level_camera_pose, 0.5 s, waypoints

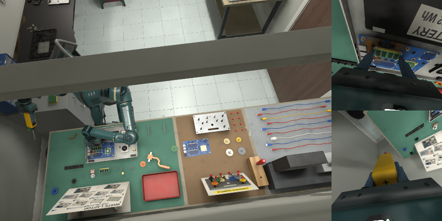R -887 1179 465, -17 81 -56, 95 0 -30, 42. L -557 1497 357, 3 94 -34, 99 0 11, 68. Base. Camera 1529, -3 92 40, 100 3 0
R278795366483581444595500470042 L361874339503594466599500511068 B500500500

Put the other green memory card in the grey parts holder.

R278794366483581444595500470032 L361872339503594466599500511062
